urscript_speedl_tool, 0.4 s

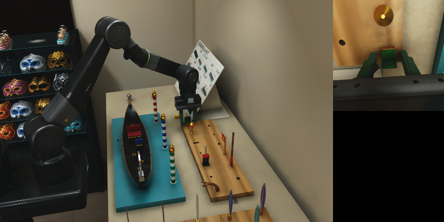R 62 761 1236, 0 100 0, -98 0 -18, 48. Base. Camera 805, -2 50 87, 100 5 0

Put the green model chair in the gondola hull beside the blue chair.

speedl(in_tool([-0.001, 0.002, 0.014, -0.01, 0.00, 0.00]), a=5)
rq_move(236)
set_base([0.000, 0.000, 0.000])
